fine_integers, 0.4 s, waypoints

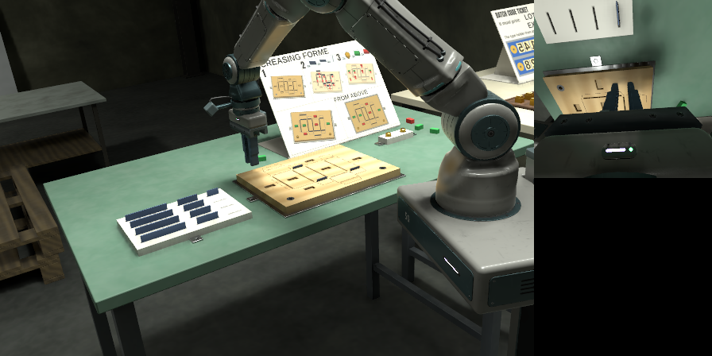R 458 -336 79, 0 0 -100, 35 -94 0, 16. Base. Camera 554 857 517, -10 -92 -38, -98 15 -10
45779,-33559,7886,-30898,-5614,-56,1575,0,0,0

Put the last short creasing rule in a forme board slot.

54326,-30479,6717,-30904,-5575,93,1575,24,0,5
